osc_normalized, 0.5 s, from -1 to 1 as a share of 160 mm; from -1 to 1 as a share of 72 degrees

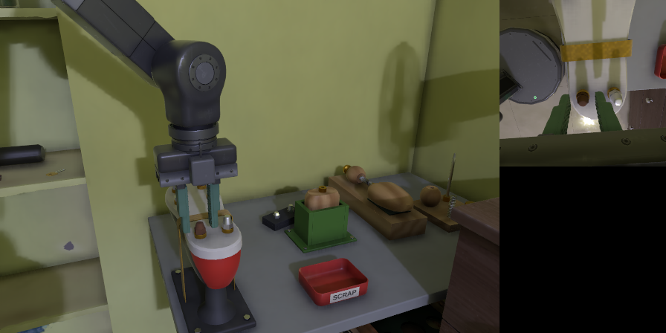R 417 -169 196, 0 0 -100, 82 -57 0, 32. Camera 31 -525 479, 77 53 -35, 56 -83 -1

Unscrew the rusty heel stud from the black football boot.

[0.001, 0.001, -0.010, 0.000, 0.000, 0.000, 0.89]
